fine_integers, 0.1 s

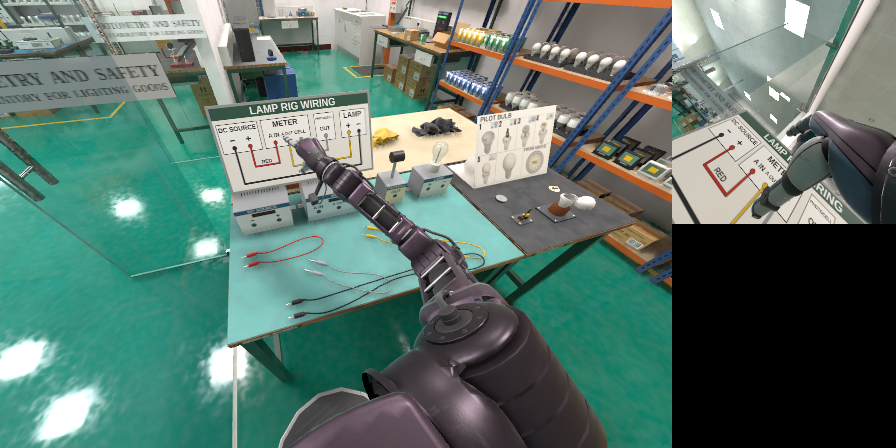R 648 -278 1111, 89 4 -46, 45 19 87, 61, tips 13 -11 103, 13 89 104, 5 37 62, -9 34 56, -18 32 50. Base. Camera 116 -48 1441, 56 -39 -74, -57 -82 0
64753,-27788,111124,13591,16975,8695,6080,1270,-1058,10322,1295,8884,10389,501,3680,6234,-860,3356,5582,-1829,3241,4998,0,0,0

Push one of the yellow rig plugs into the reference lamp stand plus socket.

60670,-32835,104544,18282,16970,10211,6076,1252,-1034,10329,1376,8898,10428,473,3634,6309,-864,3395,5604,-1722,3209,5012,0,1,0
